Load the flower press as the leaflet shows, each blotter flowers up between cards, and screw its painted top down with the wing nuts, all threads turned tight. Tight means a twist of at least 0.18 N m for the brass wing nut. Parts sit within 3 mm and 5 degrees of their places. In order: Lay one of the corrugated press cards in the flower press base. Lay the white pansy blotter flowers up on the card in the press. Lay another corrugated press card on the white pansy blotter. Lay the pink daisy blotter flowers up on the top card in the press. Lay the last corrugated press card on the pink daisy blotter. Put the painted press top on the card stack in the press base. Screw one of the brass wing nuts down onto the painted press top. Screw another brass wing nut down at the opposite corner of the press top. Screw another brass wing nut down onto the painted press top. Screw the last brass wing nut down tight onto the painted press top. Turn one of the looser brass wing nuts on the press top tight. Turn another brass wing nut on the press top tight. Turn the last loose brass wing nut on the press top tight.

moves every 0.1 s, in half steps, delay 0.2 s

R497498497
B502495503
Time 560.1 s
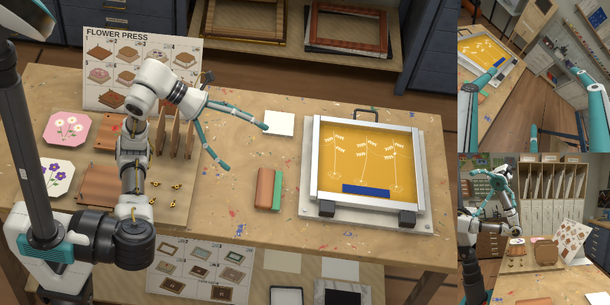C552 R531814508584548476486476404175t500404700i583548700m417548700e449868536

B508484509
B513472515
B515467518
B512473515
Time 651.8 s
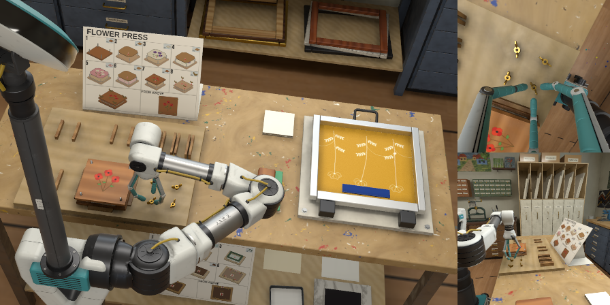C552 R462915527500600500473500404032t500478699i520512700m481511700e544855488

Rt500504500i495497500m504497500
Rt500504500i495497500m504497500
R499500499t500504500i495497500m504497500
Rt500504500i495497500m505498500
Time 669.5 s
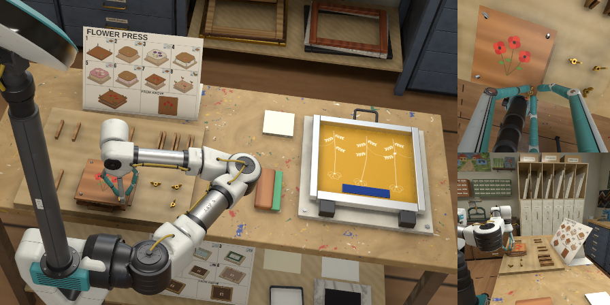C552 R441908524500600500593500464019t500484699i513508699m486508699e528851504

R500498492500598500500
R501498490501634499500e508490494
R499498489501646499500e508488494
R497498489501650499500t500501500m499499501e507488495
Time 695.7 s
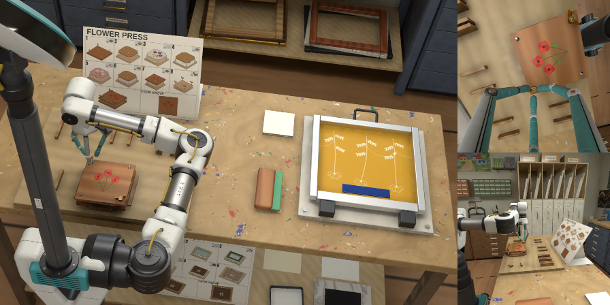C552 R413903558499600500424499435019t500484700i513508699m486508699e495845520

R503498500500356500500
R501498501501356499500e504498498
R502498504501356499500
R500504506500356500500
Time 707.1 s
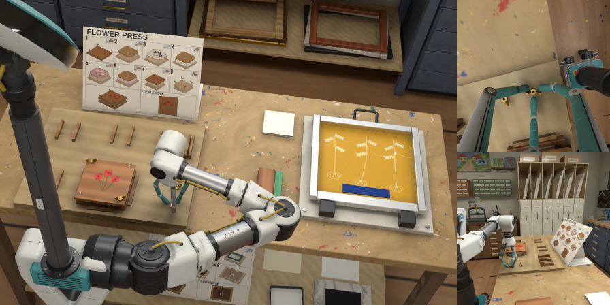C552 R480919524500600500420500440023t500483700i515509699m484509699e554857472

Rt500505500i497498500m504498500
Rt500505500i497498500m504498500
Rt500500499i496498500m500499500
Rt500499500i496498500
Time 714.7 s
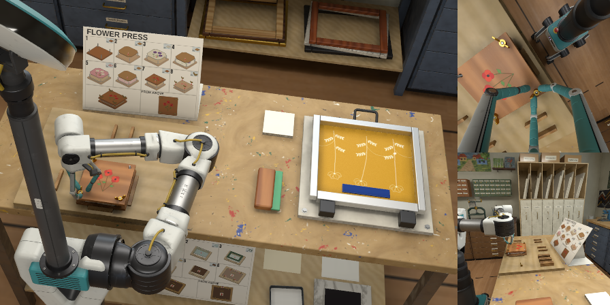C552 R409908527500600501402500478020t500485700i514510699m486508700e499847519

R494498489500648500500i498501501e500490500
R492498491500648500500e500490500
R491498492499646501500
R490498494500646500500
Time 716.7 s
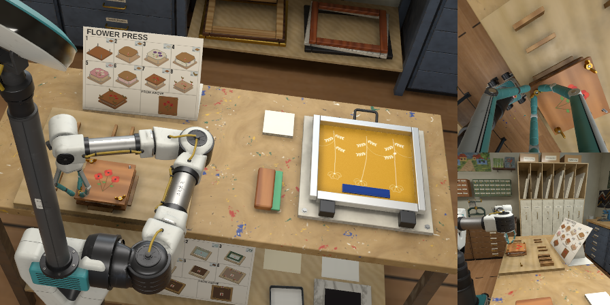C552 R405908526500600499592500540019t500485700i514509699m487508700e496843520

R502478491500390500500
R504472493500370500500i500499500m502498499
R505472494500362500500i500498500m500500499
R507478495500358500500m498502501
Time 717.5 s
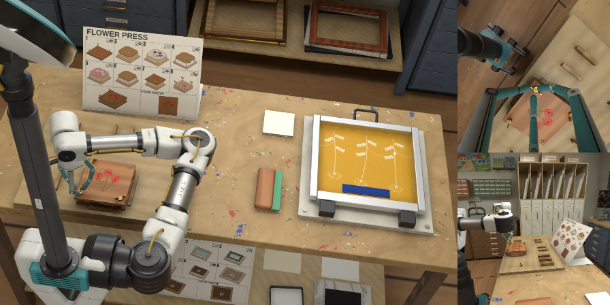C552 R407903525500600500491500600018t500485700i513508699m487507699e497843520

R500498503500356500500
R500498503500356500500e504506498
R499498501500356500500e507476498
R499498501501356499500
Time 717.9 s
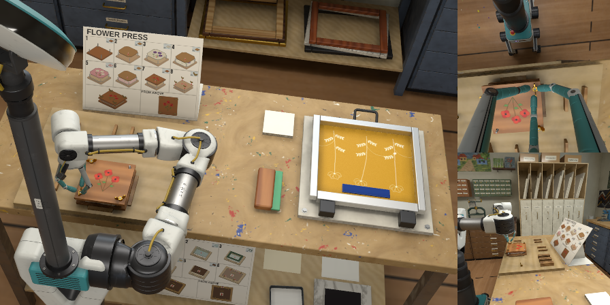C552 R408903526500600500421500561018t500485700i513508699m487508699e498845519

R499498501501356499500e507484498
R497500500500356500500
R499498499500356500500
R499498499500356500500
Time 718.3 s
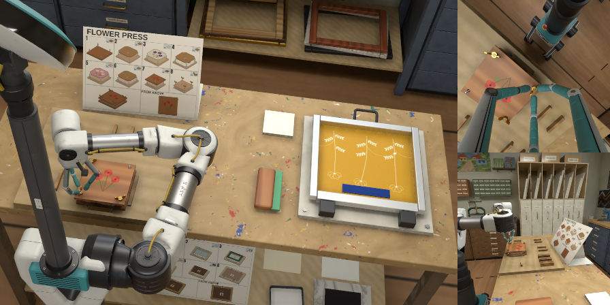C552 R408903527500600500401500483018t500485700i513508699m487508699e498842519

R499498499500356500500
R499498499500356500500
R500498500500356500500
R501498501500356500500e507508498
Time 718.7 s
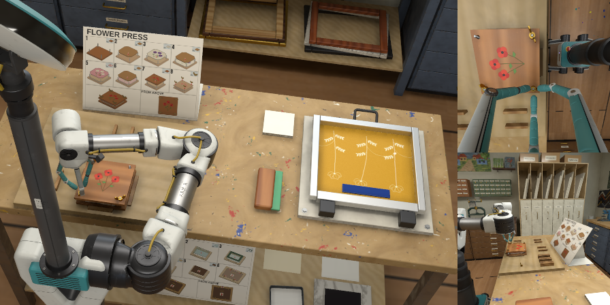C552 R408903527500600500445500416018t500485700i513508699m487508699e498844519

R501500501500356500500
R501500501500356500500e511474497
R500498503500356500500
R499498504501356501500e507482498
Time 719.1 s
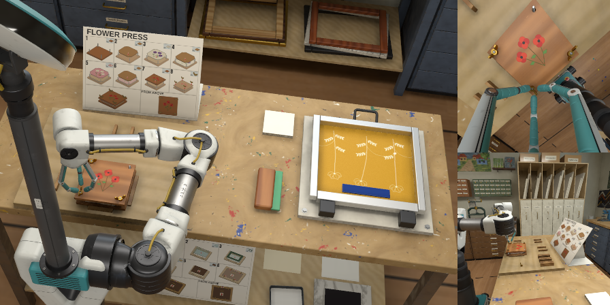C552 R409903527500600499524500403018t500485700i513508699m487508699e499845519

R496504504500356500500
R495514506500372500500
R495526503500418500500
R497530500500478500500
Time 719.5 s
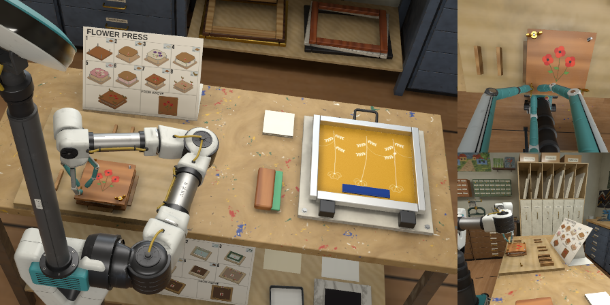C552 R409903528500600500587500451018t500485700i513508699m487508699e499843519

R501524496500550500500
R502512491500604500500
R501502490501634501500e512496495
R499500489501646499500e511490497
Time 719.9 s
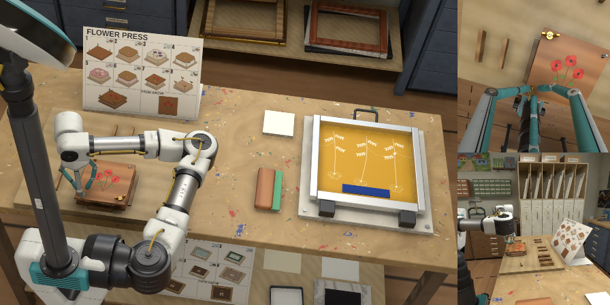C552 R409908528500600499591500458018t500485700i513508699m487508699e499846519

R497498489501650499500
R497498489500652500500m498498500
R494498489500652500500
R492498491500650500500
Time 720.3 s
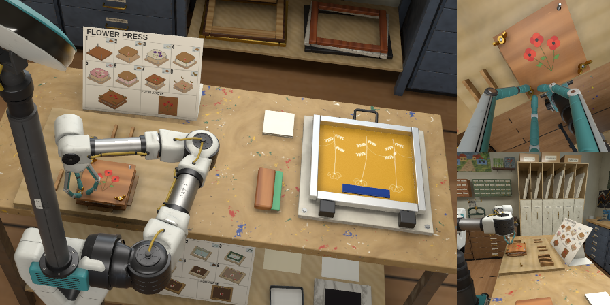C552 R409908527500600500531500405019t500484700i513508699m488509699e500845519

R491498492500650500500m498498500
R490498494500650500500m498498500e493490502
R488498495500652500500t500501499e493488502
R487498496500652500500m497497500e492488503
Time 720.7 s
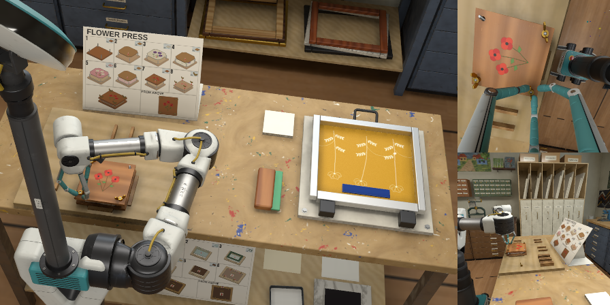C552 R408908525499600500448500414019t500484700i513508699m487509699e499844519

R487498499500652500500e493492502
R489498503500652500500e493492502
R490498505500652500500t500502500e493492502
R492498506500652500500e496492502
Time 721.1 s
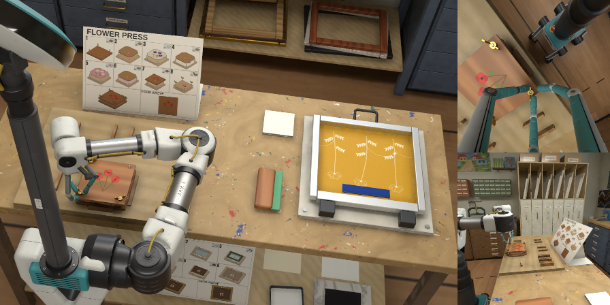C552 R406908525500600501401500484019t500484699i513508699m486507699e498842519

R493498507500650500500e500492500
R493498507500650500500e500492500
R496498507500650500500e504492498
R499498507500652500500m498499501e504492498
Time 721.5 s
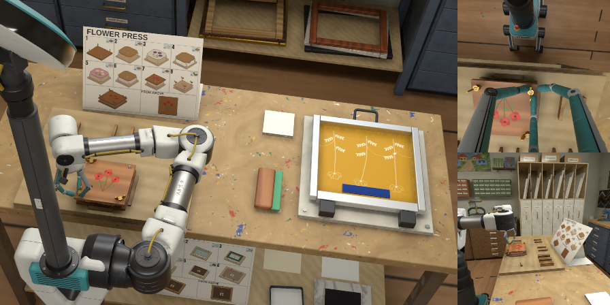C552 R405908527500600500423500564019t500484699i513508699m486508699e496841520

R502498507500652500500
R503498505500652500500m499498500
R506498505500652500500m499498500
R507498504500650500500
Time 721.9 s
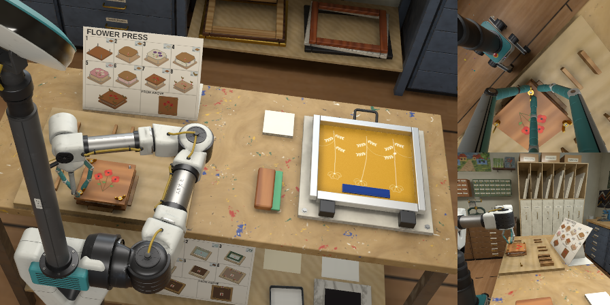C552 R405908528500600500499500600019t500485699i513508699m486508700e496839520

R507498501500650500500
R506498500501636499500e511486497
R504498498501594499500m499498500
R501498499501550499500
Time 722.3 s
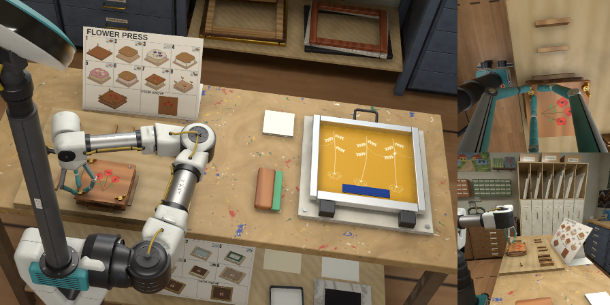C552 R407908529500600499575501566019t500485699i513508699m486508700e498838519

hold
hold
hold
R494496498500466500500
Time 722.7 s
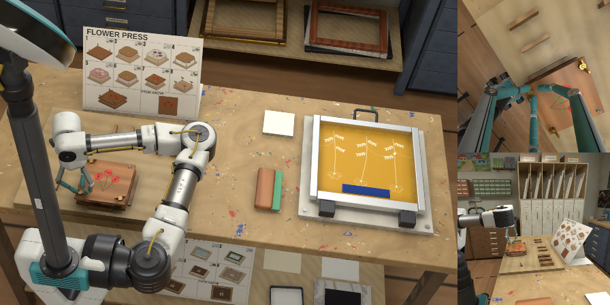C552 R407908529500600500592500540019t500484700i513508699m486508700e498836519

R491490498500428500500
R490480496500388500500
R488470495500364500500t500499500m500499499
R490470494500352500500m501501499
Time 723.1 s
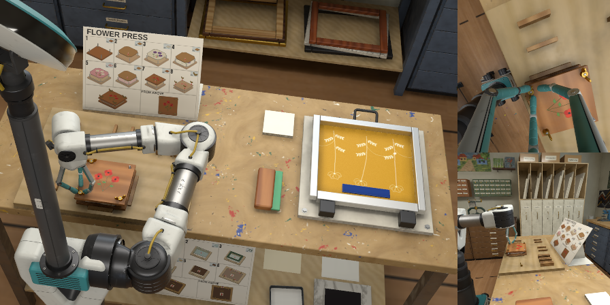C552 R407907529500600500580500560018t500485699i513508699m486507700e498837519

R491476492500346500500m501502500
R494486492500344500500e497504500
R495494490500344500500
R498496490500344500500
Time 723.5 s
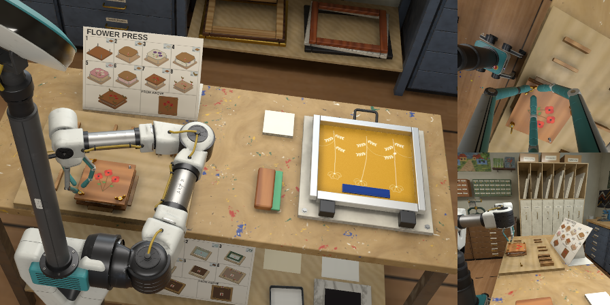C552 R406903528500600500509500600019t500484699i513508699m486508699e496837520

R500498492500344500500
R502498494500344500500
R501498496501344499500
R501498496501344499500
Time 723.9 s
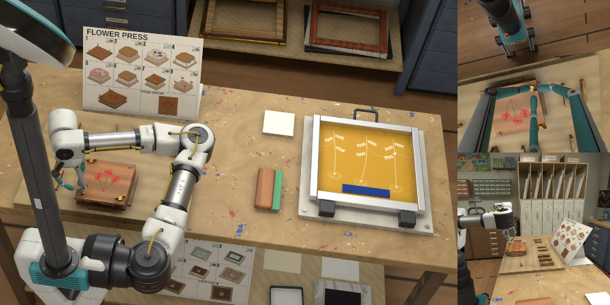C552 R406903527500600500428500570019t500484699i513508699m486508699e496839520

R498500496501344499500
R500500497500344500500
R499498499500344500500
R497498497500344500500
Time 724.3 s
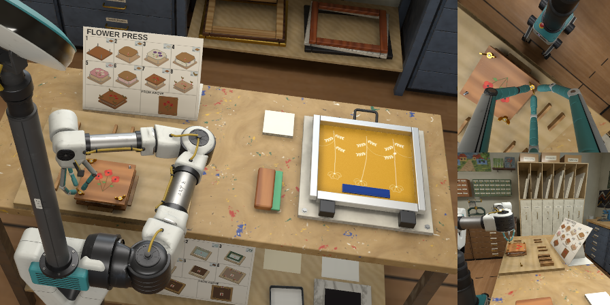C552 R406903527500600500401500488019t500484699i513508699m486508699e497842520

R497498497501344499500e500506500
R497498495501344499500
R498498496501344499500
R498498493500344500500
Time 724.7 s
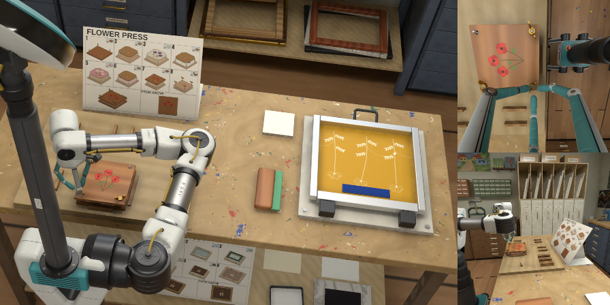C552 R406903527499600500446500416019t500484699i513508699m486508699e497844520

R498498493500344500500e507484498
R501498493500344500500e507474498
R504500493500344500500
R505504494500344500500
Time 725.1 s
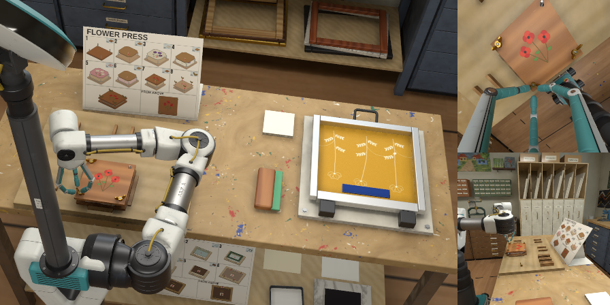C552 R406903526500600500532500405019t500484699i513508699m486508699e496845520

R505512497500354500500
R504522498500400500500
R500530497500460500500
R496526499500536500500e504510498
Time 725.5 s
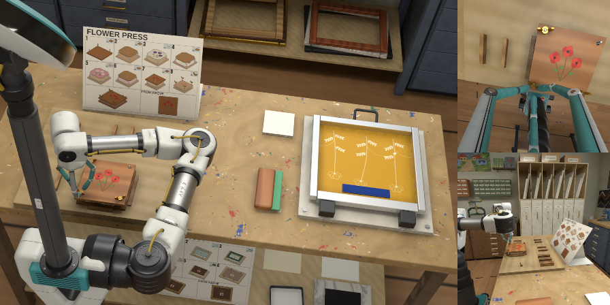C552 R407905525500600500595500468019t500484699i513508699m486508699e498845519

R491514498500594500500
R490504499500630500500
R489500501500644500500
R489500503501648499500
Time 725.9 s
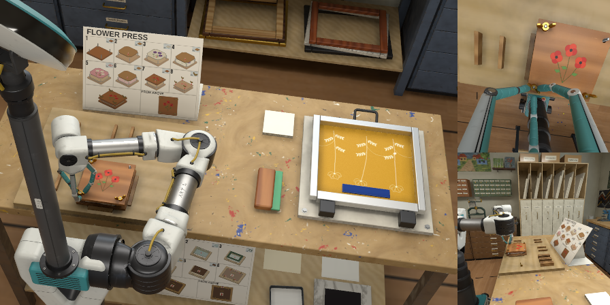C552 R407908525500600499578500437019t500484699i514508700m486508699e498846519

R490500505501650499500
R492498506501652499500
R493498507500652500500i498500500e500490500
R496498507500652500500
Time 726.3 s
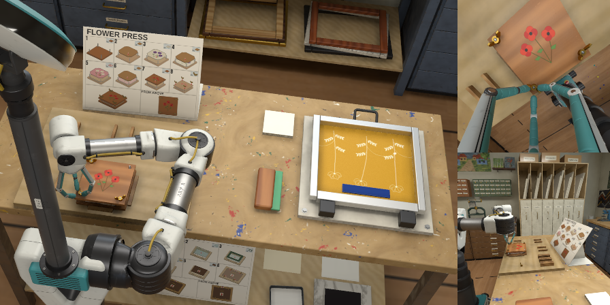C552 R405908526500600500515500401019t500484699i515508700m486508699e496845520

R499498507500652500500
R499498507500652500500
R502498507500650500500i498500499
R503498505500650500500
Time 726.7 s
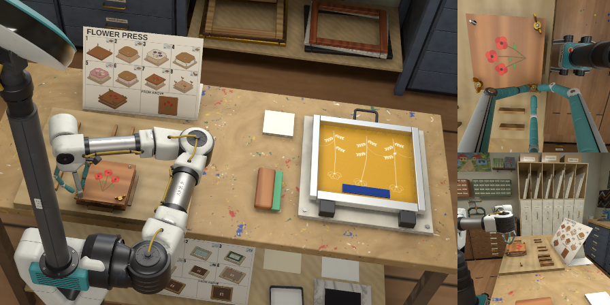C552 R405908527500600500434500425019t500484699i514508700m486508699e496844520

R504498504500650500500i498500499e511492497
R506498502500652500500
R507498501500652500500i498500500
R507498498500652500500
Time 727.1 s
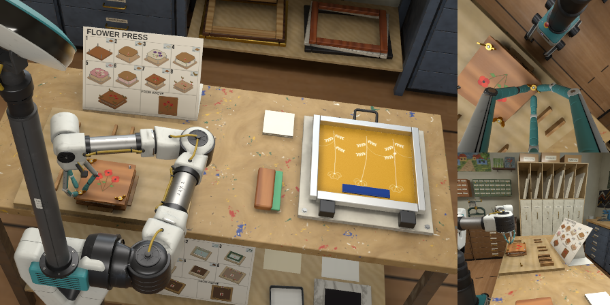C552 R406908529500600500401500512019t500484699i514508699m486508699e497842520

R508498497500652500500t500501501
R507498495500652500500e511488497
R507498493500650500500t500501500
R504500490500650500500
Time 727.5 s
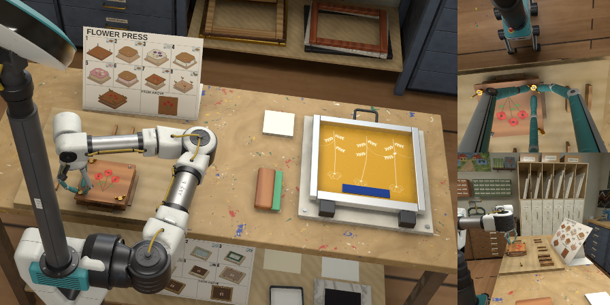C552 R408908529500600500436500577019t500484700i514508700m486508699e498842519

R502498489500650500500
R499498489500652500500
R498498490500652500500i498499499
R497498489500652500500e501488499
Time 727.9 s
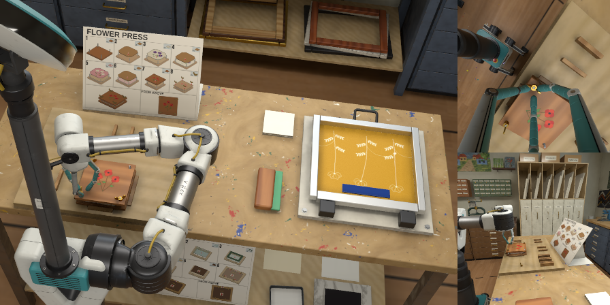C552 R409908528500600500516500599018t500485700i513508700m486508699e500840519

R495498490500644500500e501486499
R495498493500604500500e501488499
hold
R497498497500522500500t500499499
